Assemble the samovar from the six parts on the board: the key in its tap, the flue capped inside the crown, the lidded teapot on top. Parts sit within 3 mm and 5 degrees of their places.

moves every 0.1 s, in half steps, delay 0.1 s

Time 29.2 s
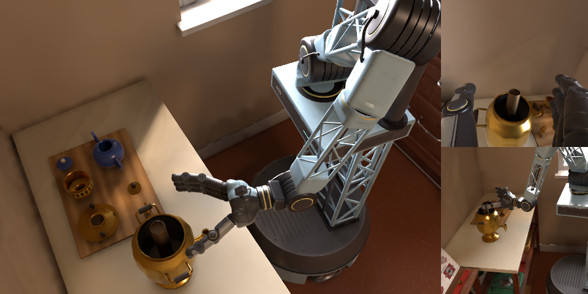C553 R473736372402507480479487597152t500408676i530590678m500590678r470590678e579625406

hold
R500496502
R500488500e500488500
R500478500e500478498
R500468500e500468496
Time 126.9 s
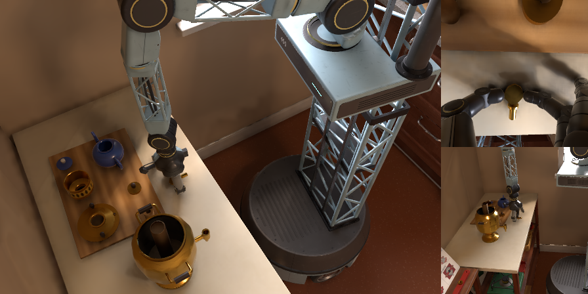C553 R447822450500600501456499590034t500469658i530617663m500526660r470617663e455638452

R502502500
Ri500492505r500492506
Rt500503499i500492505m500496499
R502502498i500492505r500494504
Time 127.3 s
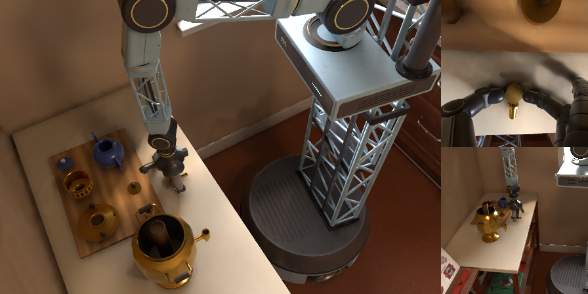C553 R447822450499600501456498590032t500470657i530614665m500525659r470614666e455638451

Ri500492505r500496502
hold
Rt500503500i500492505m500495499r500494504
Ri500492505r500492505
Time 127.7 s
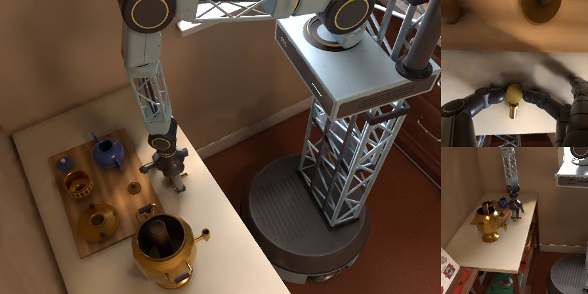C553 R447821450499600502456498590031t500470657i530612666m500525660r470613666e455638451

hold
hold
R500500498498500500500i500494504m500496498r500495503
R502498498496500498500t500501500i500498501m500499500r500499501
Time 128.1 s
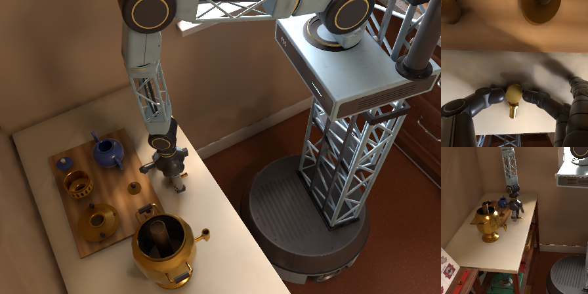C553 R447821450499600502457498590031t500471658i530611667m500525660r470610668e455637451

R502500498t500499500i500502499m500501500r500501499
Ri500502499
Rt500498500
Rt500498500m500501500
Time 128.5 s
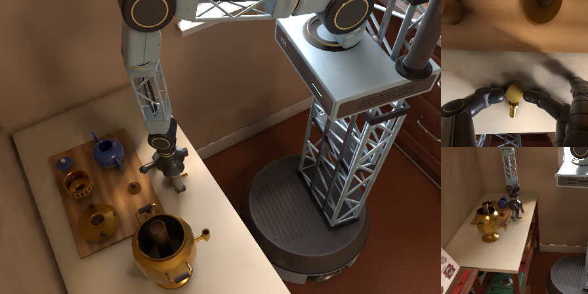C553 R447821450499600501456499590032t500470658i530612667m500526661r470611667e455637451

Rt500496500m500504500r500499501
Rt500494500i500504497m500509499r500502499
Rt500496500i500507495m500507499r500506496
Ri500508494r500508494
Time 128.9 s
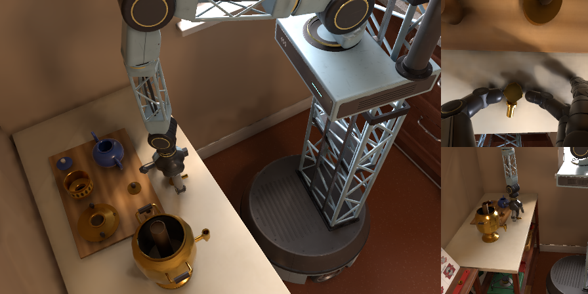C553 R447821450500600501456499590042t500466658i530614665m500531660r470612667e455637452

Ri500509493m500501500r500513489
Rr500509493
Rr500505496
Ri500501499
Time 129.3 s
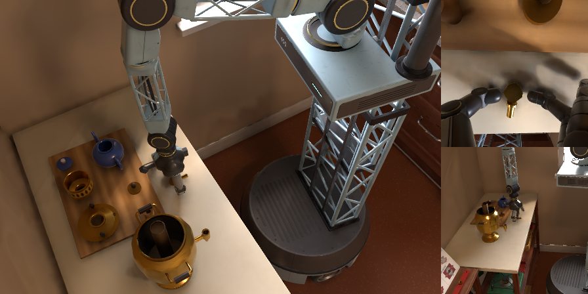C553 R447821450500600500456500590046t500464658i530624658m500534660r470625657e455637453

hold
hold
hold
R500500500504502502500i500502498
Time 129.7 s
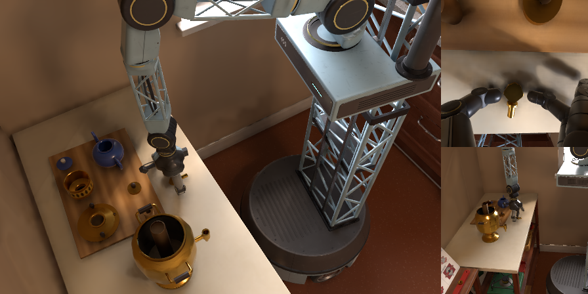C553 R447821450500600500456500590046t500464658i530623659m500534660r470624657e455637453

R500498500506504503500
R500498498508504503500
R500498500508504503500i500503497
hold
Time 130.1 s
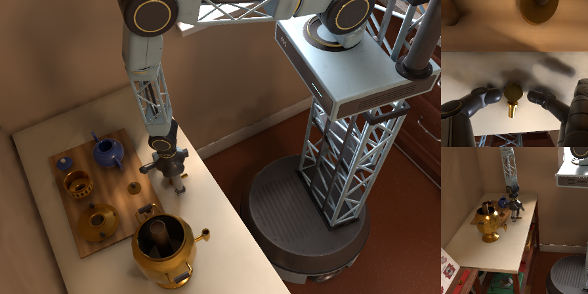C553 R447821450498600504459496591046t500464658i530623659m500534660r470625657e457637447

hold
hold
hold
hold
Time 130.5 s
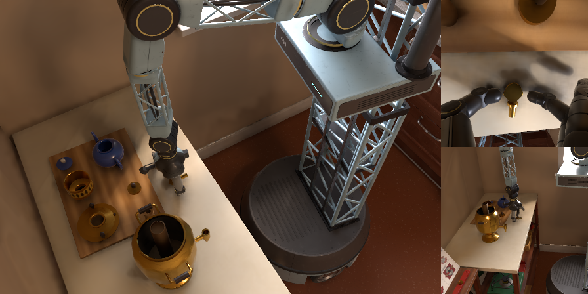C553 R447821450498600505460494591046t500464658i530622659m500534660r470625657e458637444

R502504500500502500500
R502506500498504500500
R502508500
R500506502498502500500
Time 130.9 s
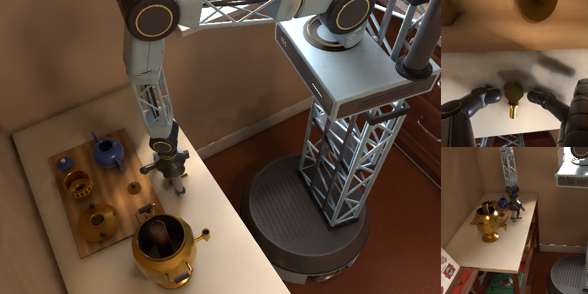C553 R447822450498600505461495592046t500464658i530622659m500534660r470625657e457638445

R500504502498502500500
hold
hold
Rt500500501
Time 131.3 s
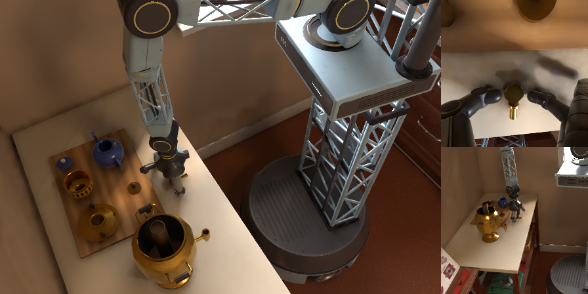C553 R447822450498600503462496592046t500464657i530622659m500534660r470625657e456638447

Ri500502498m500499500
Rt500503501m500495501
R500502500m500495500
Rt500504500m500495500
Rt500506500m500495500
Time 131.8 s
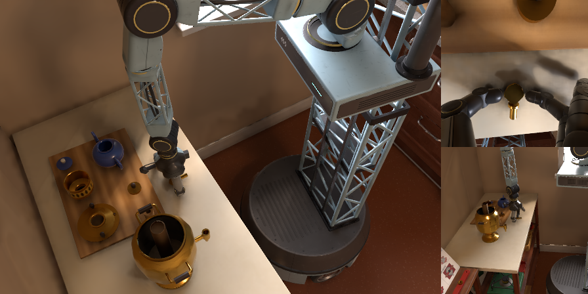C553 R447822450498600503462496592040t500466658i530621660m500530660r470625657e456638448

Rm500495500
Rm500499500
Rt500499500m500497499r500499501
Rt500501499i500499501m500495497r500494505
Ri500495504r500493506
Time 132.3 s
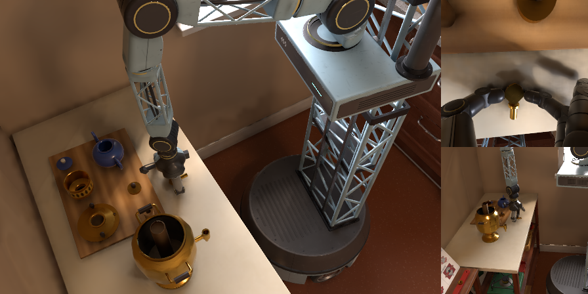C553 R447822450498600503462496592035t500470658i530621660m500527661r470624657e456638447

R502500500t500503500i500493505m500494498r500492506
Ri500494505m500495499r500492506
R500502500i500493505r500492506
Rt500503499i500492505r500492505
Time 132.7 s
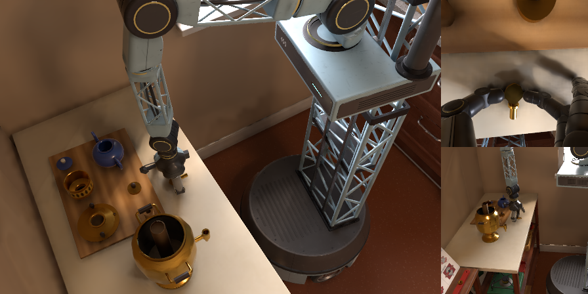C553 R447822450498600504462496592033t500469657i530615665m500526660r470615665e456638447

Ri500495503r500492505
Ri500494504r500492505
R502502500i500493504r500492505
hold
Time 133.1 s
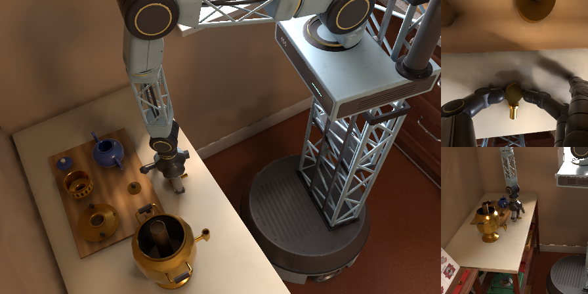C553 R447822450498600504462495592032t500470657i530611668m500526660r470610668e457638446

hold
Rt500503500i500493504m500496499
hold
hold
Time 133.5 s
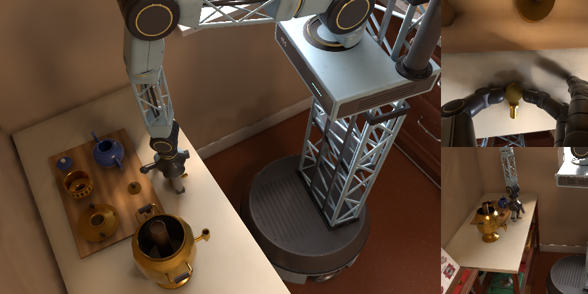C553 R447822450497600505462494592031t500470657i530607670m500525659r470607670e457638445

R500496500498500502500
R502490500495500505500i500495503r500496502
R502488500493500509500t500504499i500496502m500494498r500496502
R502486502493500511500i500496502m500493498r500496502
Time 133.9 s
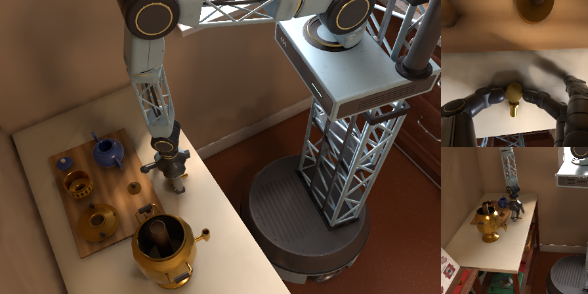C553 R448821450495600504462494592031t500471657i530603673m500525660r470604672e457637446

R502486500494500513500i500495502m500493497r500494503
R504486500494500515500
R506486503494500517500i500496502r500495502
R504486502494500519500
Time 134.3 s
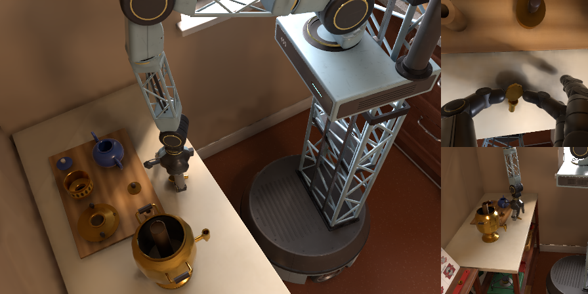C553 R448818450486599500462494592030t500471657i530598675m500525661r470598675e455634455

R506486501494502519500
R506486501494502519500
R508486503494500519500
R508488503493500521500
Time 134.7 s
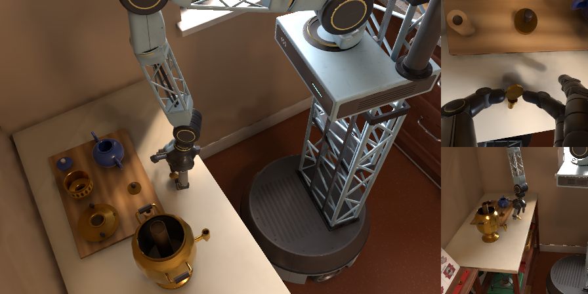C553 R449815450472596496464493593030t500471658i530595676m500525661r470595676e453635463

R508488501493500521500
R508488503491502521500
R508488503491502523500
R507490505491500523500
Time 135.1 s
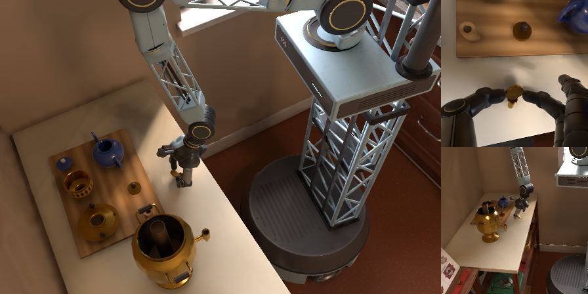C553 R450812451458590492465492593030t500471658i530595676m500525661r470595676e450638470

R508490503493500523500
R510490503493500523500
R512490503491502525500
R509490505491502523500
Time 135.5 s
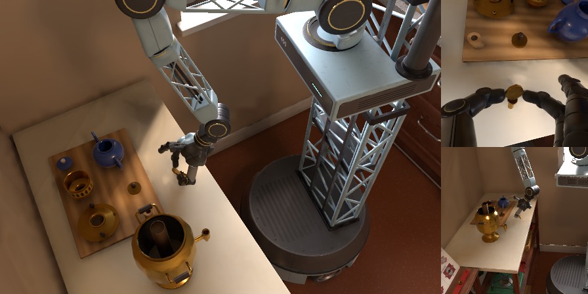C553 R451809451444582487467492594030t500471658i530595676m500525661r470595676e448646473

R506494503494502515500
hold
hold
hold
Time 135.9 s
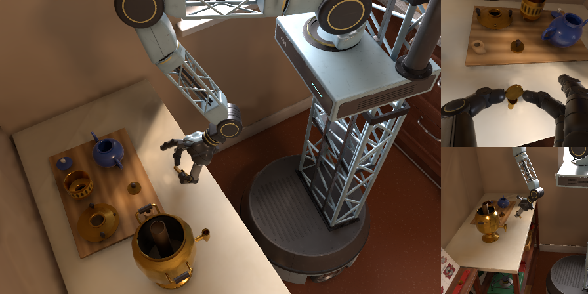C553 R452808452435575485469492595030t500471658i530595676m500525661r470595676e447653474

R503488494499500506500i500499500m500492496
R505474489499500510500
R508462481496500514500t500504499
R511452475496500520500e504506468
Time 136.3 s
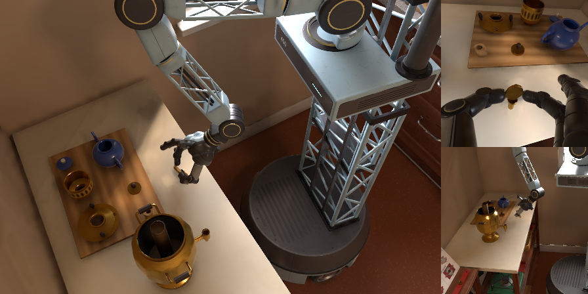C553 R452805450432572484469492595030t500471658i530594676m500525661r470595676e447653473

R514444468495500524500
R517440460495500526500
R518440456495502528500
R520446452495502528500
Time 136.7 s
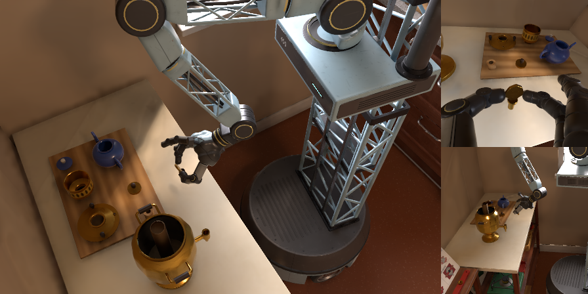C553 R455793444423561482470490595030t500471658i530594676m500525661r470595676e448654466

R523454444497502524500
R526460437498500520500
R531468433498500516500
R531474431496500514500
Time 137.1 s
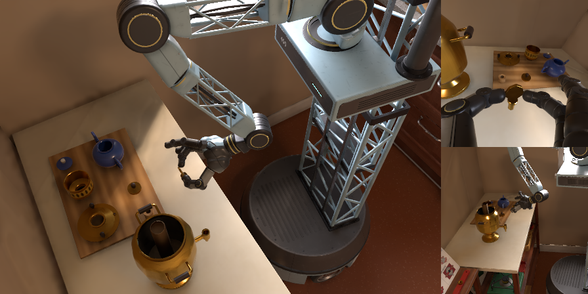C553 R460783432414547481473488596030t500471658i530594676m500525661r470595676e450659456

R531478429497500512500
R531482429499502512500e523522432
R531482429499502512500e540508402
R533482430499500512500e555492382
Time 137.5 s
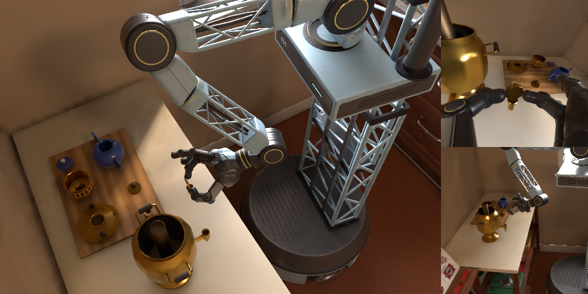C553 R466778418410539481475488596030t500471658i530594676m500525661r470595676e454664444

R531482427498500514500e566480373
R531486429499500512500e573480380
R529490429497500508500e581470387
R529494431e583466400
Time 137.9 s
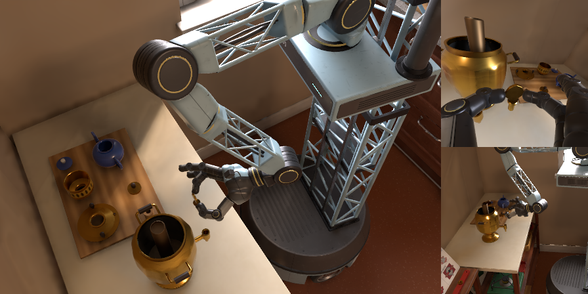C553 R473774402407531481476487596030t500471658i530594676m500525661r470595676e467661418

R524500438500502502500e573470418
R519500448e565474436
R515504464e550482454
R511502473e534484470
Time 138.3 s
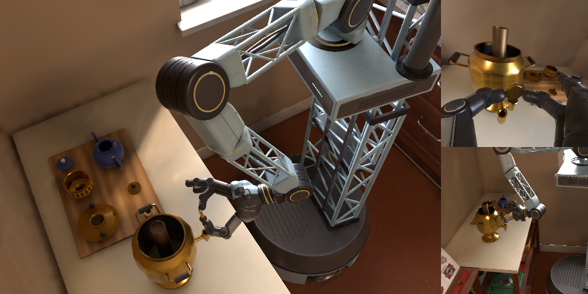C553 R478774389406529481476487596030t500471658i530594676m500525661r470595676e483656400

Re516488486
R500498496
hold
hold
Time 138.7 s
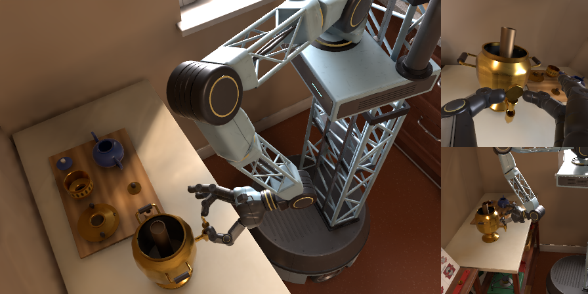C553 R480774385406529481476487596030t500471658i530594676m500525661r470595676e488654396

R498510504500500502500e509512491
R497522506497502506500e521528478
R497526506495502505500e525530475
R498522504495502505500e525526477
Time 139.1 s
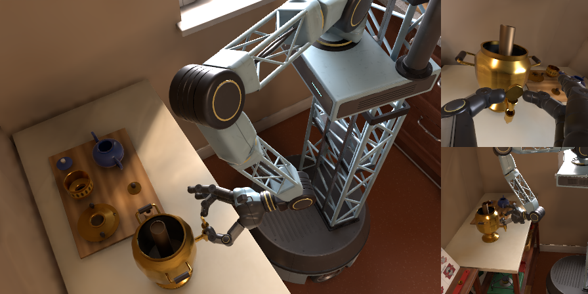C553 R479776386406527481477488597030t500471658i530594676m500525661r470595676e490656394

R498514504498502504500e516518486
hold
hold
hold
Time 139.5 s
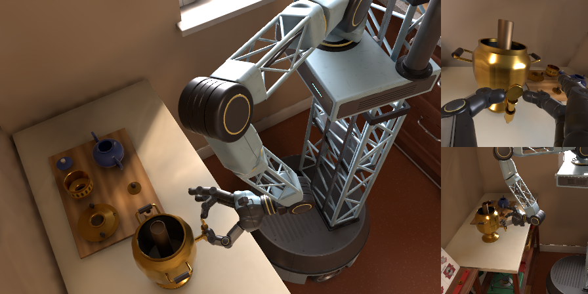C553 R479779386405524482479489597030t500471658i530594676m500525661r470595676e493660391

R500502500
R500506500e513500490
R500510500e522500483
R500510498e522506485
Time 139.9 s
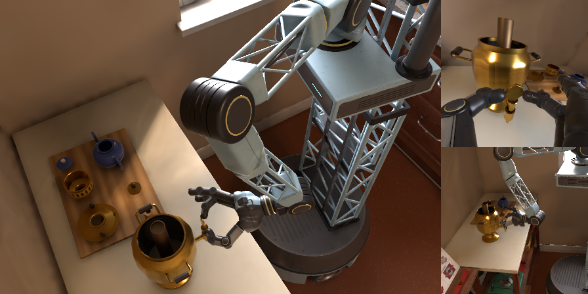C553 R479780387405524482479489597030t500471658i530594676m500525661r470595676e494660390

R500512500e516504488
R500512502e513504490
R500510500e518506488
R500510500e518506488
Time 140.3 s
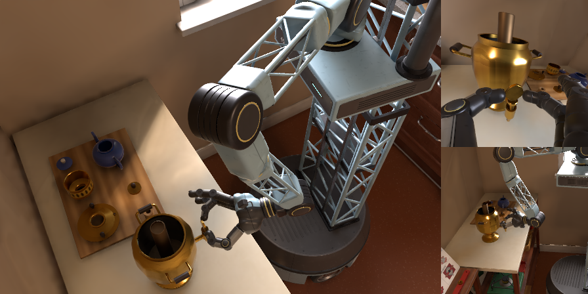C553 R479783386405524482478489597030t500471658i530594676m500525661r470595676e498661387

R500510500e515506490
R502512500e515508490
R500512500e515508490
R500510500e515504490
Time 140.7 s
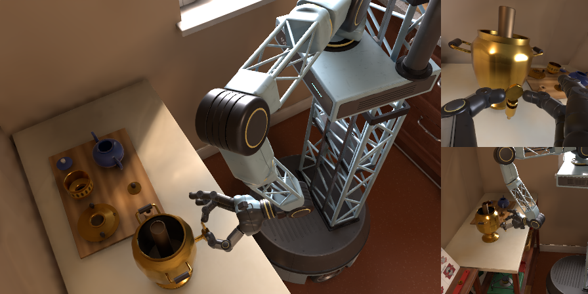C553 R479785386405524482478489597030t500471658i530594676m500525661r470595676e502663385

R500508502e513504492
Rt500503499m500491495
R500498500
hold
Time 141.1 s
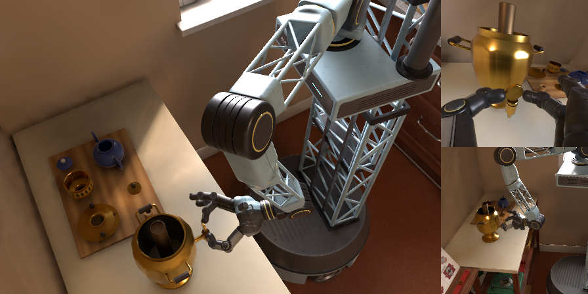C553 R479787386405524482478489597030t500471657i530594676m500525661r470595676e504664383

hold
hold
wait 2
R498500500t500503499m500494497
Rt500501500m500498499
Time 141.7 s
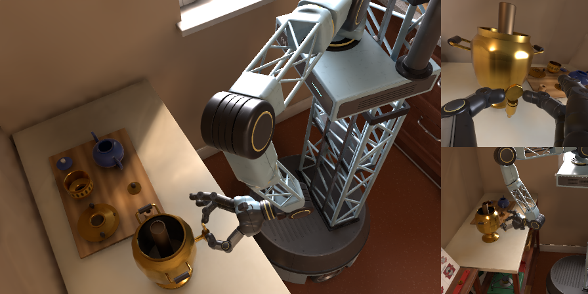C553 R479787386405524482479489597030t500471658i530594676m500525660r470595676e504663383

R500500502t500499500m500501500
hold
Rt500498500m500501500
Rm500502500
